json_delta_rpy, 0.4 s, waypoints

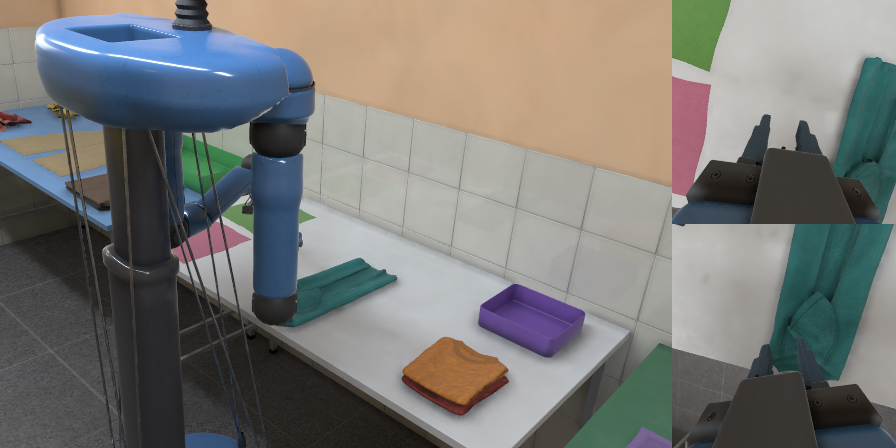R 315 36 125, 27 25 -93, 40 -91 -13, 36. L 462 248 129, 39 2 -92, 8 -100 1, 38. Base. Camera -718 -1178 953, 65 64 -40, 72 -69 5

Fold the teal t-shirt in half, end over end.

{"right": {"position": {"x": -9.9, "y": -36.1, "z": -3.5}, "rotation": {"roll": -7.8, "pitch": -0.1, "yaw": 9.6}, "grip": 0.41}, "left": {"position": {"x": -50.0, "y": -36.5, "z": -3.8}, "rotation": {"roll": 5.4, "pitch": 2.9, "yaw": -15.4}}, "base": {"forward": 0.1, "left": 0.0, "turn_left": 0.0}}
